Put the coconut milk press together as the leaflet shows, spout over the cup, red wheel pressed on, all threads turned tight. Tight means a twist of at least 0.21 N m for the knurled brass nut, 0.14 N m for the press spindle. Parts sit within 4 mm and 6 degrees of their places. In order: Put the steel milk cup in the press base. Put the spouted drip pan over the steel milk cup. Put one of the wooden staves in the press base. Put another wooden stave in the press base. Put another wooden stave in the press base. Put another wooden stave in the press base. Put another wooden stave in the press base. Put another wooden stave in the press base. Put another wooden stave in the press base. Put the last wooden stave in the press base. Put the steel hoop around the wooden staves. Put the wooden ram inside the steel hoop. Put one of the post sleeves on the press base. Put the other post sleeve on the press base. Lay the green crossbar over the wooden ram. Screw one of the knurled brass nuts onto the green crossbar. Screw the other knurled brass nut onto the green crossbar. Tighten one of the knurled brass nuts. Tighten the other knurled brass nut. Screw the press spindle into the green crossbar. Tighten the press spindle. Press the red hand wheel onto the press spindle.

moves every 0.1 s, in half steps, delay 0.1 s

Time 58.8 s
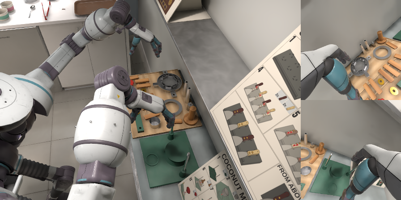C549 R504679382500600500600500498119t521486652i530630654m506630655e462648270 L497696505501600500400501503119t521514652i530370654m506370654e389712541

hold
B496503505
B486509517
B471517533
B458523548
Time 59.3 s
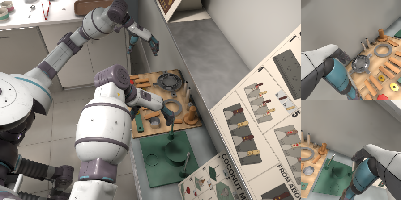C549 R502680388499600501600501501119t521486652i530630654m506630655e461648273 L491696510500600501400500500119t521513652i530370654m506370654e384712544

B450528557
B449529559
B454526553
B464520542
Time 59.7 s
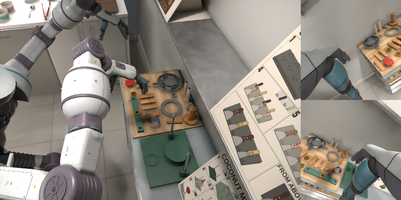C549 R475679426500600500599500517119t521486652i530630654m506630655e456648303 L446695545501600500401501484119t521514652i530370654m506370654e340712559

B477513527
hold
hold
hold
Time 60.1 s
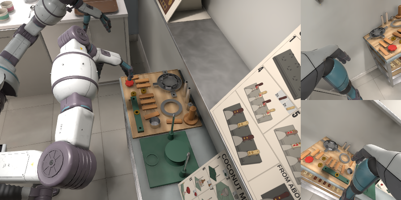C549 R462678439501600500597499523119t521486652i530630654m506630655e451647320 L426695556501600500403501477119t521514652i530370654m506370654e313713564

hold
hold
hold
hold
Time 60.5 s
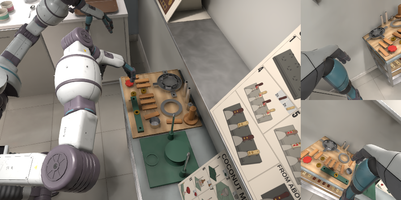C549 R464679438500600500597500523119t521486652i530630654m506630655e452648319 L428695555501600500403501478119t521514652i530370654m506370654e314712564

hold
hold
hold
hold
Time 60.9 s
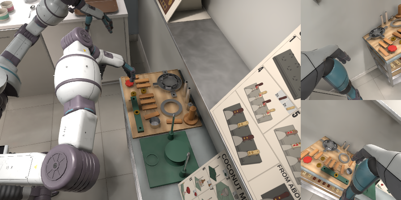C549 R465679438500600500597500523119t521486652i530630654m506630655e452648319 L428696555500600500403500478119t521514652i530370654m506370654e314712564

R497494500e507510505 L497494500e494490501
R498482499e516524512 L500482500e487470501
R500468500e520524520 L500468500e480448500
R500454500e518514520 L498454499e480432500
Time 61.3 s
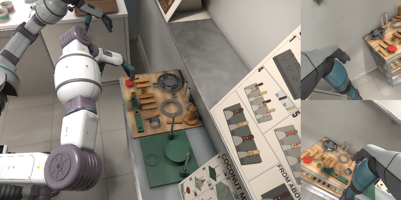C549 R464676438500600500597500523119t521486652i530630654m506630655e453650320 L427693555501600500403501478119t521514652i530370654m506370654e313710564

R497446500e514506522 L498444499e484430501
R498446499e509498521 L500444500500500497500e493440500
R500450500498500499500e506492519 L500448500e498452499
R500458500e504488515 L502458501e501462498
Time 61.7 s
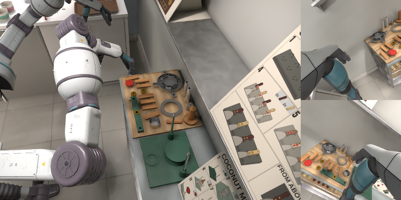C549 R464665438500600500597500523119t521486652i530630654m506630655e456651324 L427682555501600500403501478119t521514652i530370654m506370654e310696564

R500460500e503486512 L502460501e503462500
R502460501e502484511 L500458500e506464499
R500462500e502484511 L498460499e506468499
R500462500e502486511 L500462500e506466499
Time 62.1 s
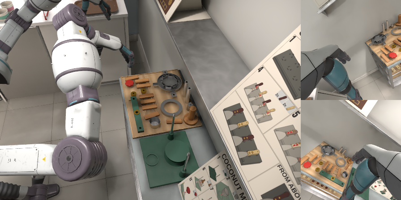C549 R464657438500600500597500523119t521486652i530630654m506630655e456648327 L427673555501600500403501478119t521514652i530370654m506370654e311688564

R499462502e501488513 L502462501e504466498
R499464502e502488514 L502462501e506466499
R502464501e502490514 L500462500e504468498
R502468501e503496517 L500466500e501464498
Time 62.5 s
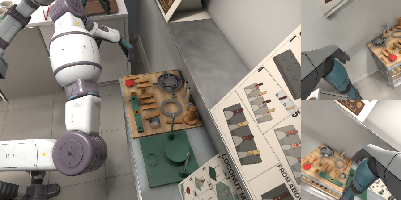C549 R464649438500600500597500523119t521486652i530630654m506630655e457646330 L427666555501600500403501478119t521514652i530370654m506370654e312682564

R502474501e503502517 L503474500e497468498
Re501508513 L502490501500500503500e498478499
R503500500
R503506500499500502500 L500504500
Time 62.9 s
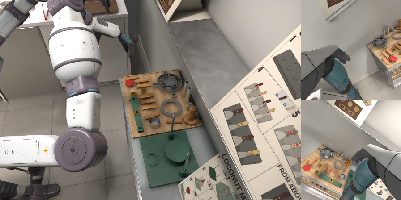C549 R464645438500600500597500523119t521486652i530630654m506630655e457645333 L427662555500600500403500478119t521514652i530370654m506370654e312675563

hold
hold
hold
E488503
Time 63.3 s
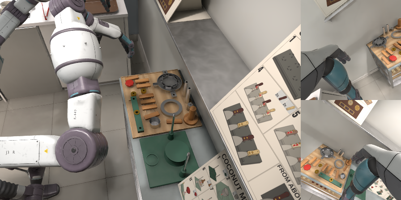C549 R464645438500600500597500523119t521486652i530630654m506630655e457646333 L428662555500600500403500478119t521514652i530370654m506370654e312675563

E463508
E433515
E415519
E418518
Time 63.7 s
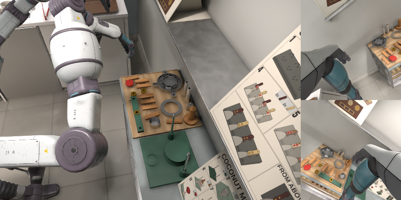C549 R464645438500600500597500523119t521486652i530630654m506630655e457646333 L428662555500600500403500478119t521514652i530370654m506370654e312675563

E443512
hold
hold
hold
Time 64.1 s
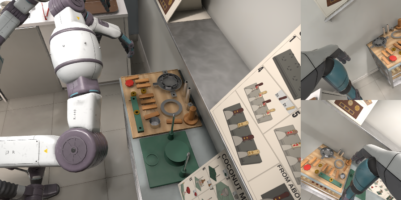C549 R464645438500600500597500523119t521486652i530630654m506630655e457646333 L427662555500600500403500478119t521514652i530370654m506370654e312675563

hold
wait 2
R511522496500498500500t500501501i500499501m500498500e496488472
R524548495500496500500t500505501i500495501m500495500e491478447
R541578489500494500500t500508501i500492501m500492500e488476424
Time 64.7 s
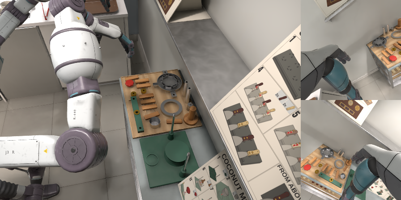C549 R465646438500600500597500524119t521486652i530629654m506630654e457645331 L427662555500600500403500478119t521514652i530370654m506370654e312675563

R552598485502490498500t500511501i500491500m500490500e488502424
R561614483502488498500t500511501i500495499m500489500e494542433
R563622485502486500500i500497498m500489500e500574447
R564622488502486500500i500496499m500490500e498580452
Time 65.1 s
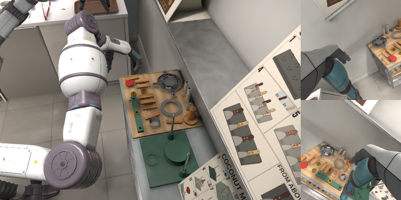C549 R474665436501600500596500529098t521498655i530616656m506618654e455646318 L427662555500600500403500478119t521514652i530370654m506370654e311675563

R564624488502484498500t500502498i500493499m500490500e495582456
R563620485502484498500t500505499i500491500m500495500e493574459
R561624485502486498500t500508500i500496500m500495500e490574461
R561620485502486498500t500509500i500495500m500496500e489568467
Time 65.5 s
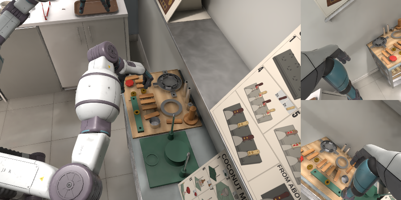C549 R487689434500600500592500540082t522504653i530608655m506606654e455661310 L428662555500600500403500478119t521514652i530370654m506370654e312675564

R561624485500486498500t500504500i500496500e488566471
R563624485500486498500t500503500i500496500e488566479
R560622487502486498500t500503500m500498500e487572485
R552608487502488498500t500513499i500492499m500495499e486572489
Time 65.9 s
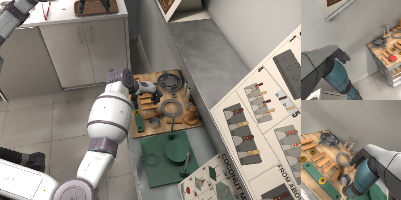C549 R500714431501600501587499549071t522512653i530603655m506602655e453674305 L427662555500600500403500478119t521514652i530370654m506370654e312675563

R542596487500492498500t500501500i500499500m500501500e489560495
R528570494500496498500m500502500e492540498
R515548497502498498500e495524497
R506524499
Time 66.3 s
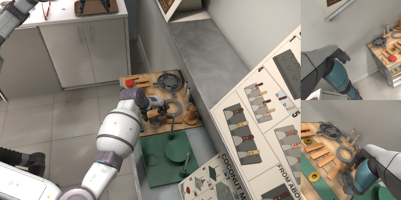C549 R509733429501600501584499554065t521516653i530601655m506602654e451686304 L428662555500600500403500478119t521514652i530370654m506370654e312675563

Ri500501500
hold
hold
R500516500498500500500
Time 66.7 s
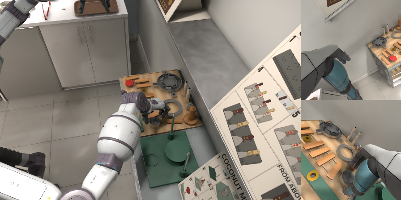C549 R510736429501600502584498554068t521514653i530602655m506602654e450687303 L427662555500600500403500478119t521514652i530370654m506370654e312675563

R500530498
R500538498
R502528498
R500516500
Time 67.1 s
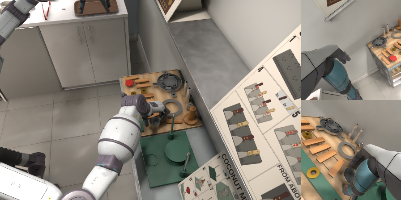C549 R510742429502600501584498554068t521514653i530602655m506602654e450690303 L428662555500600500403500478119t521514652i530370654m506370654e312675563

L500500500
R500500502
hold
hold
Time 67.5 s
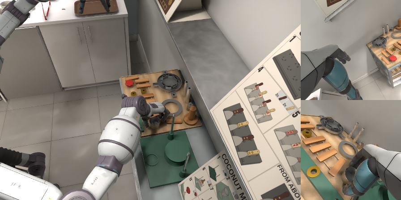C549 R510743429502600501584498554068t521514653i530602655m506602654e449691304 L427662555500600500403500478119t521514652i530370654m506370654e312675563

hold
Lt500501500i500498499
Lt500509496i500489495m500494497
Lt498518491i500480488m500486491
Lt501524484i500476482m500475483
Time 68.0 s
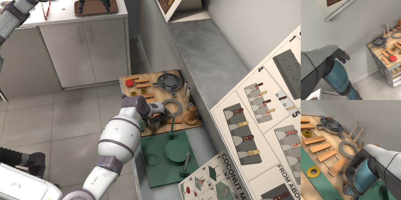C549 R510743429502600501584498554068t521514653i530602655m506602654e449691304 L428662555500600500403500478119t521519650i530364651m506366653e312675563

Lt501521484i500480483m500476481
Lt498513488i500491491m500486487
Lt499506493i500495495m500494494
Lt500502496i500498497
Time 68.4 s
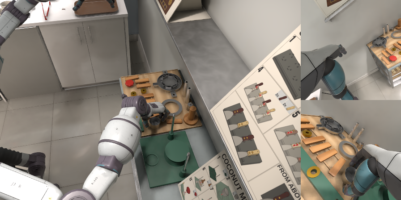C549 R510743429502600501584498554068t521514653i530602655m506602654e449691304 L428662555500600500403500478119t520543632i530342633m506341633e312675563

Lt501501498m500499499
hold
Rt500504500i500497500m500497500 L510506494t500496503i500505505m500504504
R500502498t500505500i500495500m500495500 L528518484500502500500t500493506i500509508m500508507
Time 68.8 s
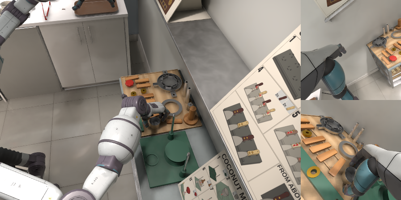C549 R510743429502600501584498554068t521514653i530602655m506602654e449691304 L428662555500600500403500478119t521544630i530340631m506340632e312675563

R500504498t500505500i500495500 L554536471500506500500t500490510i500511510m500510510
Rt500504500i500495500m500495500 L579554458500510500500t501494507i500505505m500505505
Rt500504500i500495500m500495500 L593564449500514500500t500496504i500503503m500504503
Rt500504500i500495500m500495500 L600568444500516498500t500498502
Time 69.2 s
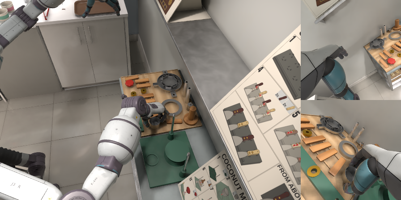C549 R510743429502600501584498554056t522520653i530596655m506596654e449691303 L440670549500600500402500482119t521535639i530350640m506349641e322682562

Rt500504500i500495500m500495500 L600570444500516498500t500500498i500503501m500502501
R500500500t500504500i500495500m500495500 L600570444500516498500t500503498i500501500
Rt500499500i501500500m500495500 L600570444500518498500t500499500
Rt500503500i500498500m499500500 L602572445500520498500t500498501i500502501m500501500
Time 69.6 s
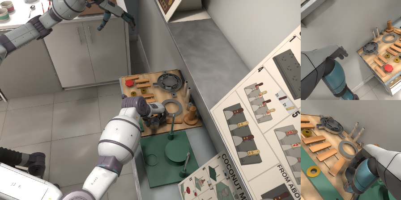C549 R510743429502600501584498554049t522522654i530591655m506590655e449691304 L460684537501600500400501494119t521536639i530352641m506351642e341694557

R500492498t500509499i500495499m500500499 L602574447500520498500t500495503i500504503m500502501
R499476494500498500500t500514498i500492499m500499499 L601574449500518498500t500493504i500506503m500503501
R495466474500492500500i500492498m500497499 L601574449500518498500
R492470443500480500500t501513498i500490498m500495499e481474438 L601574451501520496500t500503498i500495497m500498499
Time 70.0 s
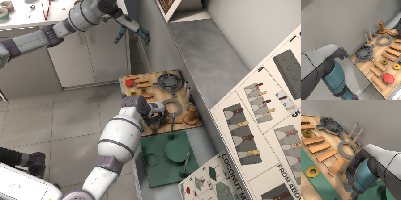C549 R510740428502600501583498555047t521523653i530591655m506591654e449690303 L481698527501600500400501508119t522529643i530357644m506354643e358702549

R490478406500466502500e465472406 L601574451501520496500t500505497i500494497m500497499
R486478376502450502500e448472382 L601574451501518496500
R488484362502442502500e440480382 L601576453500516498500
R492488361502440502500e439482394 L598572456500516498500
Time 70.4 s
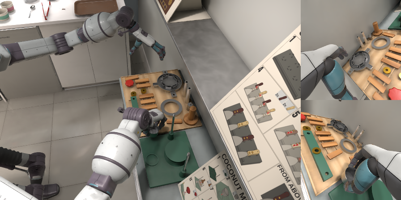C549 R508736408501600501566498575046t521523653i530590655m505590654e443685286 L502713517501600500402501521119t522531641i530352641m506351642e374708539

R496492370502444502500e445488416 L595572460500516498500
R497496385502454502500e453494434 L597576462499514496500
R496502409502466502500e465498455 L596574464499514496500
R496514444500480502500 L585572466500512498500
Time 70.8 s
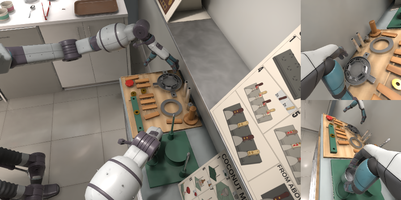C549 R507734383501600502535497594046t521523653i530590655m505590654e432683268 L522728508502600499405502532119t522531641i530352641m506351642e389710526

R500516473 L569556474502508498500
R500512492 L542546487500504498500
R498504498500500502500 L519534498501502496500
L505516503
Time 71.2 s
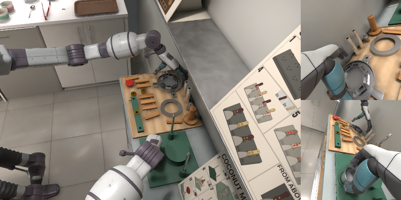C549 R507737378501600502530498596046t521523653i530590655m505590654e429683264 L534739503501600499407502538119t522531641i530352641m506351642e400709515

hold
hold
hold
hold
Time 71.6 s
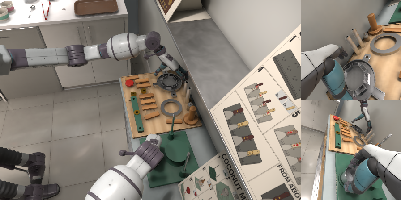C549 R506737378500600502529498596046t521523653i530590655m505590654e429683264 L535740503503600499407503538119t522531641i530352641m506351642e400710514

hold
L498504500
R500500502500500498500 L498508500
L498512500
R500500502501500496500 L498512500
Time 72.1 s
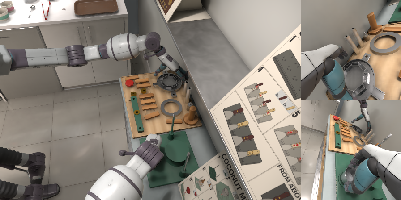C549 R506737378501600502529497596046t521523653i530590655m505590654e429683264 L535741503503600499407503538119t522531641i530352641m506351642e400711514

L498514498500500502500
R500500500498500498500 L498512498
R502500500498500498500 L498512498
R502502500 L500514500
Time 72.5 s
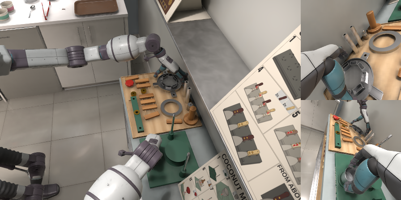C549 R506737378503600502529497596046t521523653i530590655m505590654e429684264 L534744502502600499407502538119t522531641i530352641m506351642e400712514

R500504500 L500514500
R500506500 L500512500
R500506500 L500512500
R500506500 L500510500
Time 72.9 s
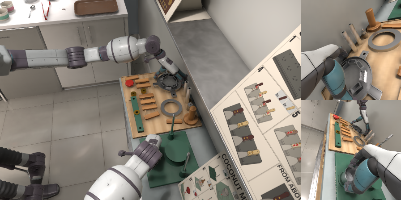C549 R507738378503600502529497596046t521523653i530590655m505590654e429684264 L534747502502600499407502538119t522531641i530352641m506351642e399713513

R500506500 L500506500
R500510500
R500512500
R500512500
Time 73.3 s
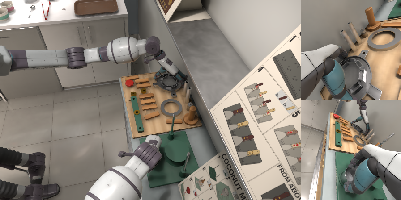C549 R507740378503600502529497596046t521523653i530590655m505590654e428684264 L534748502502600499407502538119t522531641i530352641m506351642e399714513

R500510500
hold
hold
hold
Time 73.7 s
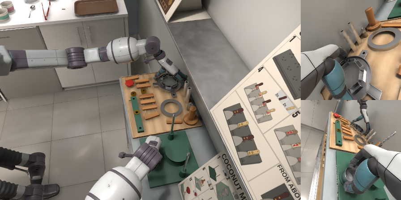C549 R507741378503600502529497596046t521523653i530590655m505590654e428685264 L534748502502600499407502538119t522531641i530352641m506351642e399714513

Rt501510498i499493499m501497499 L500502500t500498501i500501501m500501501
R500500500t500503500i500498500m500499500 L502504500t500495504i500504504m500505504
R500498500t500499500i500501500m500501500
Lt500497502i500506504m500505504
Ri500501500m500501500 Lt500503497i500507504m500505503
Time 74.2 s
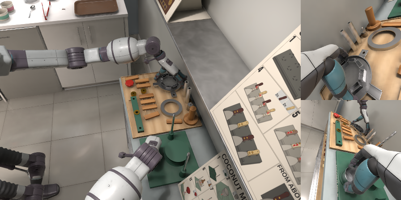C549 R507741378503600502529497596049t521522654i530591655m506591654e428685264 L534748503502600499407502538119t522528644i530355644m506355645e399714513

R500498500t500499500i500501500m500501500 Li500506504m500505504
R500480500t500497500i500503500m500503500 Li501500500m500505504
R500462498t500493500i500507500m500507500 Li500499499m500505503
R500452490500504500500i500507500m500508500 Lm500506503
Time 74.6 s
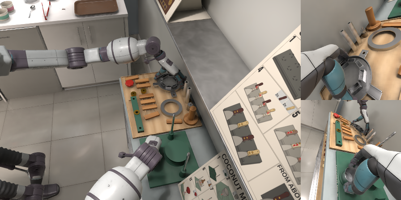C549 R507740378503600502529497596052t521520654i530593655m506593654e428685264 L535748502502600499407502538119t522530642i530360648m506361650e400714513

R499454475500510500500 Lt500500501i500501500m500501500
R499444451500520502500t500499500e473466463 Lt500494503i500505502m500503500
R499432432500530502500e463458453 Lt500488505i500509503m500505500
R500416416500540502500e451454444 Lt500485505i500510504m500507501
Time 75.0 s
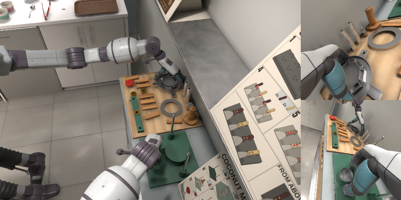C549 R506730373503600502536497593065t521515653i530600655m506600654e426681260 L534748503502600499407502538119t522529643i530360647m506363651e399714513

R497412411502546502500e447458445 L498496500t499488504i500510504
R498406407502550502500e444454447 L500480500i500511504m500508502
R498410409499550504500 L497462497t498491503m500509502
R497412413499546504500 L485446482500500498500
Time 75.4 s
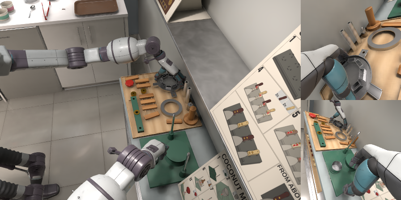C549 R506713356502600502563498578065t521515653i530600655m506601654e415671249 L534748502502600499407502538119t523524646i530360647m506362651e399713513

R497420421500538502500 L469446466
R497438438498528502500 L455434445e476502527
R497458456498518502500 L448416431
R498480479 L448404419
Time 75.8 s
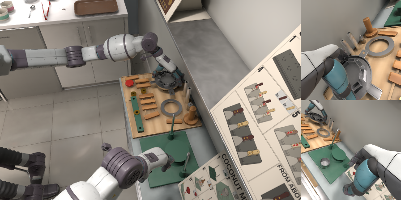C549 R506697340500600501582499557065t521515653i530600655m506601654e407666242 L529737496503600499407503538119t522524646i530360647m506363651e396714517

R500492492 L456402412t498492502i499512504
L470400405
L483402400
L495406394
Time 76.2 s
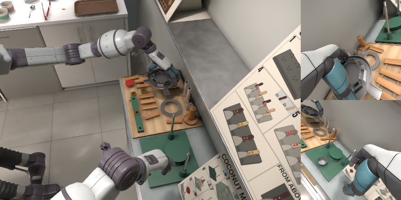C549 R506694337500600501584500555065t521515653i530600655m506601654e406665242 L520718479503600500407503537119t522524646i530360647m506363651e396711519

L506412389
L516424383
L525432379t498493502i500513505m501510502e564456434
L530444375e561456428
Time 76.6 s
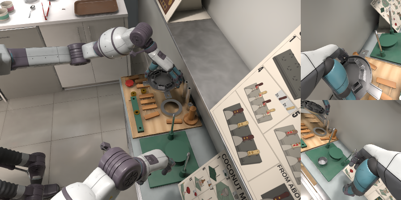C549 R506694337500600500584500555065t521515653i530600655m506601654e406665242 L521701457503600499407503537119t522524646i530360647m506363651e407704509

L534454372e559460421
L535468370e554466414
L533478368t497493502e550470411
L532482366e545470408
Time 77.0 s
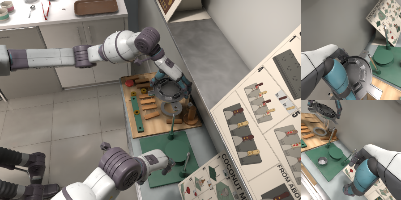C549 R506694337500600500584500555065t521515653i530600655m506601654e406665242 L528692431502600499407502538119t522524646i531361648m506363651e420696493

L528492365e539476406
L526498364t498494502i499512504e533478407
L521506367e527482408
L515508385e520486418
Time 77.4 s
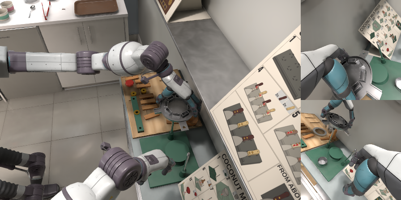C549 R506694337500600500584500555065t521515653i530600655m506601654e406665242 L534690404502600499407502538119t521525646i531361648m506363651e428690474

L511510406e512492435
L506516444e505498466
L502520474e501498494
L499514494t499493502
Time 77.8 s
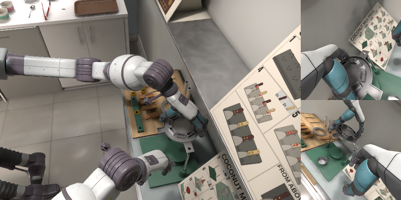C549 R506694336500600500584500555065t521515653i530600655m506601654e406665242 L537693384502600499407502538119t521526645i530361648m506364651e432688460

hold
hold
hold
L500496500
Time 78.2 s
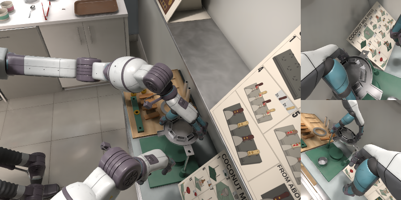C549 R506694337500600500584500555065t521515653i530600655m506601654e406665242 L537695383502600499407503538119t522525645i530361648m506364651e431688461

hold
hold
L500496502
hold
